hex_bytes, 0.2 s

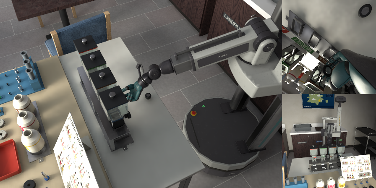R -123 1153 849, -91 2 -42, 2 100 0, 29, tips 15 25 122, 23 70 123, 6 69 123, -8 29 64, -17 31 56. Base. Camera 1322, -1 80 60, 100 1 0

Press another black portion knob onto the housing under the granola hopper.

7FE8057B8800800800D9480080E7FA800800800800800800800800800800800800800800800
